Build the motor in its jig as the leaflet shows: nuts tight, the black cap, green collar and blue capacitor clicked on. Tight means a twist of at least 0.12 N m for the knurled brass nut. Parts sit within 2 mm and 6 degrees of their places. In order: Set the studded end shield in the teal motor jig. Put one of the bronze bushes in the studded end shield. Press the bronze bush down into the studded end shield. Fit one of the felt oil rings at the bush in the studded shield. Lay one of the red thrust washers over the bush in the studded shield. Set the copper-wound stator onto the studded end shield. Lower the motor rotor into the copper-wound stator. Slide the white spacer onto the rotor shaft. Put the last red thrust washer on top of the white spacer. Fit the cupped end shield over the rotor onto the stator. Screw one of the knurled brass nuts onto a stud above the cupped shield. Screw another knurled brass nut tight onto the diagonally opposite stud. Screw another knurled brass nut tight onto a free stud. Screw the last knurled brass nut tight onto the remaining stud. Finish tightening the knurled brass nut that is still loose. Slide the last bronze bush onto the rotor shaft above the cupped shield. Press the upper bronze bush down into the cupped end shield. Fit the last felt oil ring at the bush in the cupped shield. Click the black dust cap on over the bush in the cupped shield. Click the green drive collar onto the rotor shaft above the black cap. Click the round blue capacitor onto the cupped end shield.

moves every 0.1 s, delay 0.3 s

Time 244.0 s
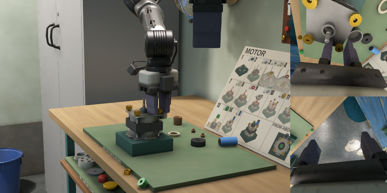C512 R521522426500600500490500401094e462480369 L507580549500600500584500555028e495505624

L498483497500499500500
L492482486500491500500
L484487473500482500500
L477497461500473500500e495530472
L474505455500466500500
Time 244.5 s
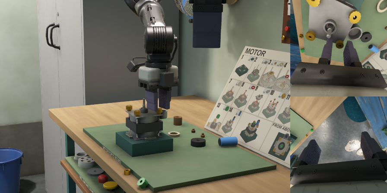C512 R521522426500600500490500401094e462480369 L507576548500600500583500555028e496503625

L472509453500463500500
L473511453500462500500
L475518456500463500500
L477526461500463500500
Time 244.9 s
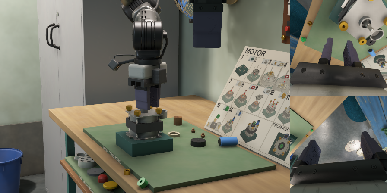C512 R521522426500600500490500401094e462480369 L497575531500600500552500585028e493518610

L482536471499464500500
L488542481499466500500
L494541491500470500500
L498536497500475499500
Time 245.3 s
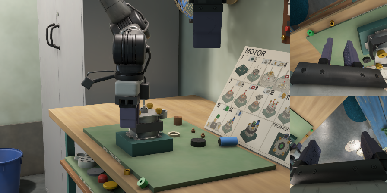C512 R521522426500600500490500401094e462480369 L487583513500600500501500600028e481533594

L500527500500485499500
L501519500500494500500
L501510500
hold
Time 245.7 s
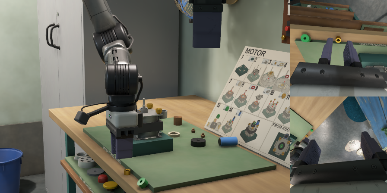C512 R521522426500600500490500401094e462480369 L484598510500600500464500593028e473538589

hold
hold
L500504501
L500509501
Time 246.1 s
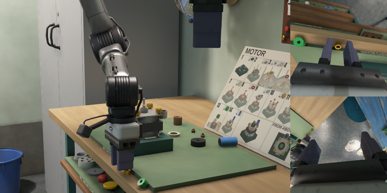C512 R521522426500600500490500401094e462480369 L484604510500600500458500591028e471538588

L500510500
L500507499
L500504500
hold
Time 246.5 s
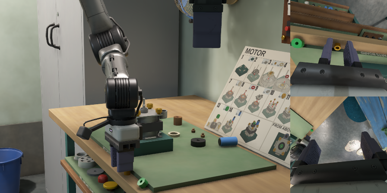C512 R521522426500600500490500401094e462480369 L484606510500600500459500591028e471539588

hold
hold
L500500500500499500484
hold
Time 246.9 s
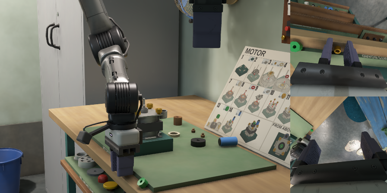C512 R521522426500600500490500401094e462480369 L484607510500600500459500591028e471539587

hold
hold
hold
hold
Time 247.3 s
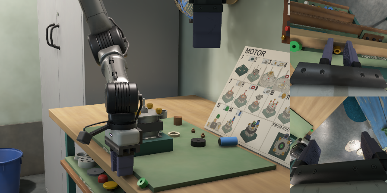C512 R521522426500600500490500401094e462480369 L484607510500600500458500591021e470539587

L500498500
L500491500
L501482501
L501470504
L502461508e504495515
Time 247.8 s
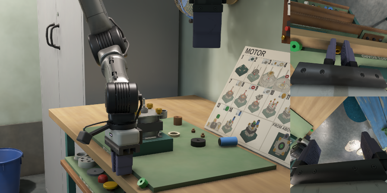C512 R521522426500600500490500401094e462480369 L484607510500600500458500591015e471539588

L504456517e505493522
L506455526500501500500e507489529
L509459535
L511465541
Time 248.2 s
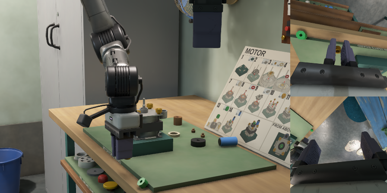C512 R521522426500600500490500401094e462480369 L485596512500600500458500591015e472537592

L511469545
L511471546
L511474545
L510477542
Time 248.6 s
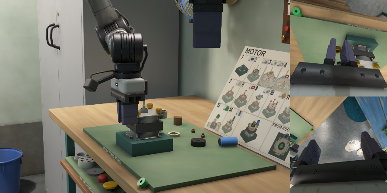C512 R521522426500600500490500401094e462480369 L488577527500600500459500591015e475529610

L508484535
L507492529
L504504517
L502511508
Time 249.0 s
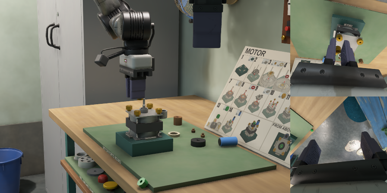C512 R521522426500600500490500401094e462480369 L493566546500600500459500591015e475517627

L500509502
L500503500
hold
hold
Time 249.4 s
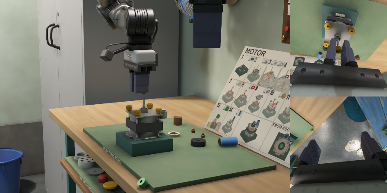C512 R521522426500600500490500401094e462480369 L494567552500600500459500591015e474514631

L500502500
L500504500
L500506500
L500506499
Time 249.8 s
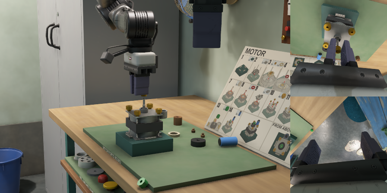C512 R521522426500600500490500401094e462480369 L494568552500600500459500591015e474514631

L500505500
L500506500
L500511500
L500515499
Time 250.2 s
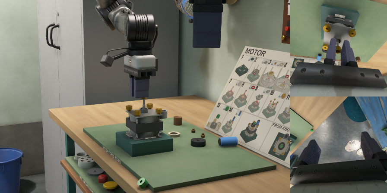C512 R521522426500600500490500401094e462480369 L494570552500600500459500591015e473515630

L500511499
L500506500
L500504500
L500504500
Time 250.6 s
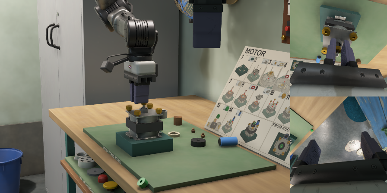C512 R521522426500600500490500401094e462480369 L494575552500600500459500591015e472516629

L500503499
hold
L500501500
hold
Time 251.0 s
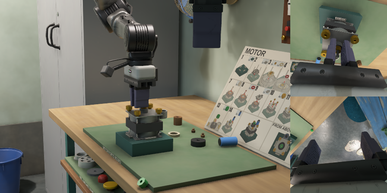C512 R521522426500600500490500401094e462480369 L494577552500600500459500591015e472517629

L500501500500500500510
L500501500500500500506
hold
hold
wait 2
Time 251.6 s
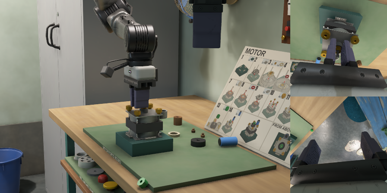C512 R521522426500600500490500401094e462480369 L494577552500600500459500591018e472517629

L501499500
L505496502
L510493505
L509494504
L504498502
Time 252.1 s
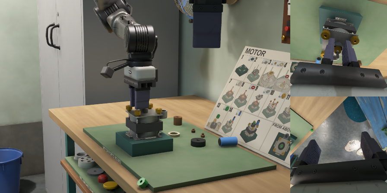C512 R521522426500600500490500401094e462480369 L495577552500600500459500591021e472516629

hold
hold
L500500500500500500489
hold
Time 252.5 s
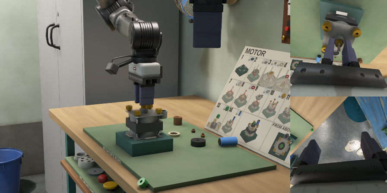C512 R521522426500600500490500401094e462480369 L497575553500600500459500591021e473515630

hold
hold
hold
L500503500
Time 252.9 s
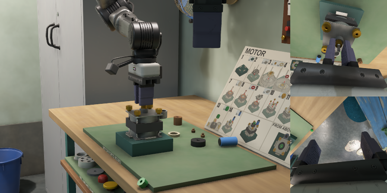C512 R521522426500600500490500401094e462480369 L497575553500600500459500591010e473515630

L500506500
L500507500
L500509500
L500512500
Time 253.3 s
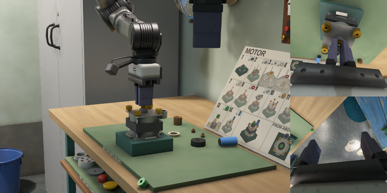C512 R521522426500600500490500401094e462480369 L497576553500600500459500591010e473515630

L500513500
L499516500
L499517500
L499515500
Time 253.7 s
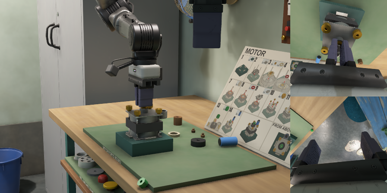C512 R521522426500600500490500401094e462480369 L497576553500600500459500591010e473516630

hold
L500512500
hold
L500509500500500500538
L499494500
L500476501
L505461506
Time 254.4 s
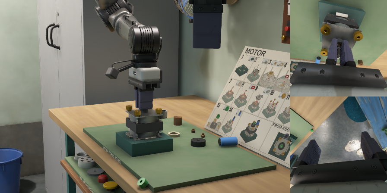C512 R521522426500600500490500401094e462480369 L497578553500600500459500591010e473516629

L512461514
L520482525
L528506535
L531520540
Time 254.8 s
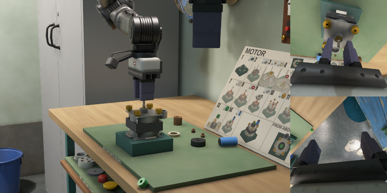C512 R521522426500600500490500401094e462480369 L498569554500600500459500591032e474513632

L531525538
L528531534
L524537529
L517543521
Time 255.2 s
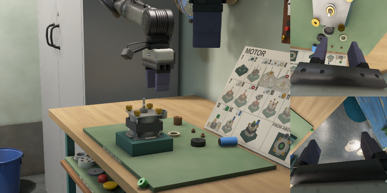C512 R521522426500600500490500401094e462480369 L510569569500600500459500591048e474503640

L510546514e496518488
L504542506
L501535502
L501527500
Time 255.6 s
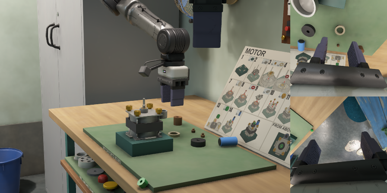C512 R521522426500600500490500401094e462480369 L519583580500600500459500591048e474504640

L500520500
L500511500
hold
hold
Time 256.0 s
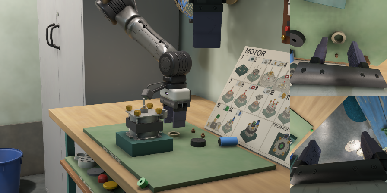C512 R521522426500600500490500401094e462480369 L520600581500600500459500591048e473512633

L500500500500499500500
hold
hold
L500504499
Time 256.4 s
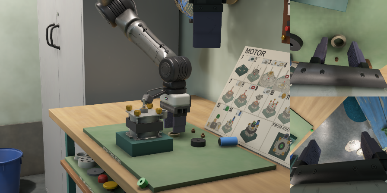C512 R521522426500600500490500401094e462480369 L520601581500600500458500591048e473512633

L499509499
L499511500
L500509500
hold
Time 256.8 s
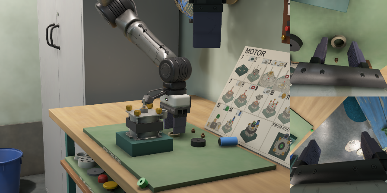C512 R521522426500600500490500401094e462480369 L520603581500600500458500591048e473513632

L500501500
hold
hold
L500500500500500500484
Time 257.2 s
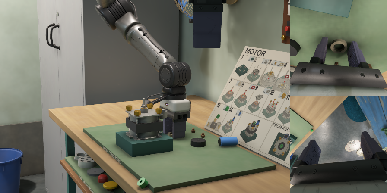C512 R521522426500600500490500401094e462480369 L520606581500600500458500591048e473514631

hold
hold
hold
hold
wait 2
